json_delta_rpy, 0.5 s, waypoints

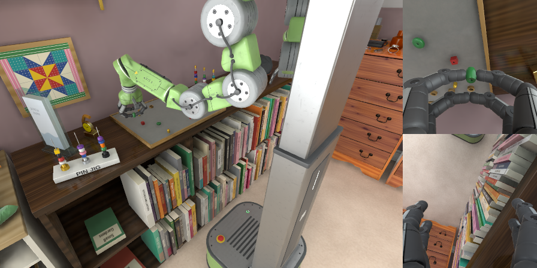R 252 -525 85, 0 0 -100, 91 41 0, 126, tips 18 -74 147, 18 74 147, -18 74 147, -18 -74 147. L 556 285 87, 37 -10 -92, 26 96 0, 9, tips 18 14 131, 18 -12 130, -18 -7 128, -18 7 128. Base. Camera -303 664 549, 61 -57 -55, -69 -72 -3

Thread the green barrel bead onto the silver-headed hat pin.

{"right": {"position": {"x": 0.1, "y": 0.1, "z": 0.1}}, "left": {"position": {"x": -36.0, "y": 110.7, "z": 43.5}, "rotation": {"roll": 0.2, "pitch": 0.3, "yaw": 0.1}, "grip": 0.00, "thumb": {"thumb_x": 0.0, "thumb_y": -4.1, "thumb_z": -2.1}, "index": {"index_x": 0.0, "index_y": 6.3, "index_z": -2.9}, "middle": {"middle_x": 0.0, "middle_y": 1.2, "middle_z": -0.4}, "ring": {"ring_x": 0.0, "ring_y": -1.1, "ring_z": -0.4}}}
